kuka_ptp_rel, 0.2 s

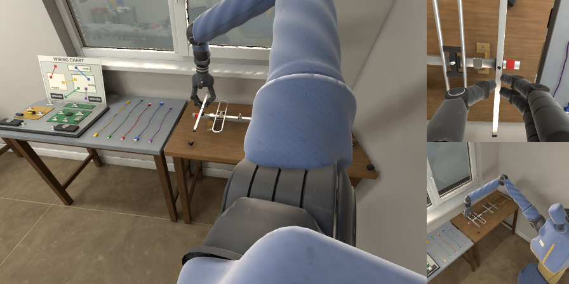R joints -18 119 -16 87 -54 26 80, 568 -899 123, 3 -3 -100, 95 31 2, 6, tips 0 -14 176, 15 14 177, -15 14 178. Torso joints 587. Base. Head -63 40. Camera 92 -85 653, 35 -68 -65, -89 -45 0

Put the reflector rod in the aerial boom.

PTP_REL {A1 -0.06, A2 -0.14, A3 0.03, A4 0.11, A5 0.07, A6 -0.22, A7 0.08}
GRIP(0.0)
